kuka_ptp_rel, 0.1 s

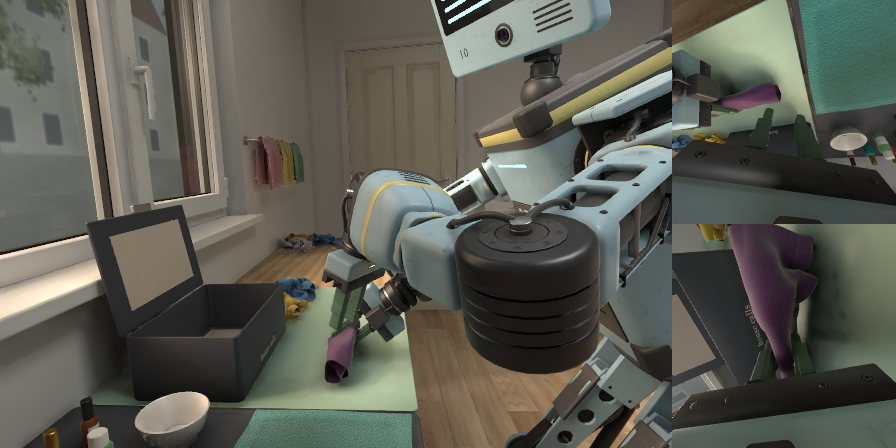R joints 87 12 -99 106 5 -93 9, 499 16 46, 81 0 -59, -59 -1 -81, 21. L joints 93 48 -69 124 65 -86 42, 472 166 147, 29 -17 -94, 50 87 0, 30. Torso joints 408. Base. Camera 390 794 389, 14 -98 -14, -99 -13 -5

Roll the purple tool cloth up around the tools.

R: PTP_REL {A1 -0.53, A2 -0.09, A3 -0.37, A4 0.36, A5 -0.59, A6 -0.51, A7 0.35}
R: GRIP(19.2)
